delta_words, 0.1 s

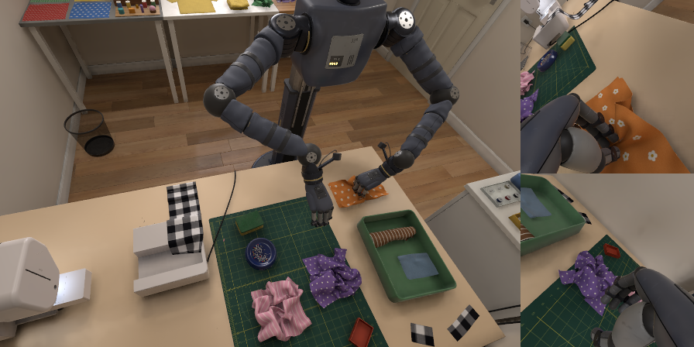R 256 774 398, 2 100 -8, 42 -8 -90, 34, tips 15 22 125, 21 71 125, 4 72 125, -12 72 122, -27 74 109. L 496 911 599, 0 100 0, 97 0 26, 2, tips 15 -33 125, 21 -51 126, 4 -50 126, -13 -47 122, -28 -49 109. Base. Camera 1677, 6 81 58, 100 -8 0

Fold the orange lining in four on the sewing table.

R right 0 open 1t500500500i500501500m500499500r500500500l500500500 L right 1 down 3 away 1 tipaway 0 close 2t502485497i499505498m500501498r500500500l500500500 B500500500
